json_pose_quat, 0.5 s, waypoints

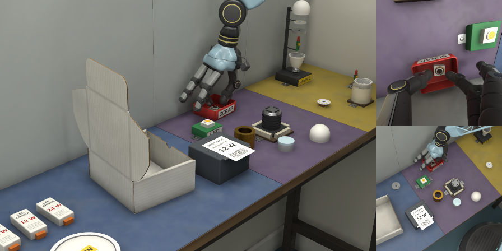R 718 -142 50, 12 10 -99, 55 82 15, 30, tips 0 -28 176, 30 95 176, 0 25 178, -30 108 170. Camera 198 1558 820, 31 -85 -44, -94 -34 1
{"arm": {"position": [0.718, -0.142, 0.050], "rotation": [0.043, 0.289, 0.954, 0.066], "gripper": 0.030, "thumb": [0.000, -0.028, 0.176], "index": [0.030, 0.095, 0.176], "middle": [0.000, 0.025, 0.178], "ring": [-0.030, 0.108, 0.170]}}

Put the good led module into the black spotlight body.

{"arm": {"position": [0.707, -0.055, 0.092], "rotation": [0.018, 0.246, 0.969, 0.029], "gripper": 0.035, "thumb": [0.000, -0.030, 0.176], "index": [0.030, 0.121, 0.160], "middle": [0.000, 0.028, 0.178], "ring": [-0.030, 0.119, 0.162]}}
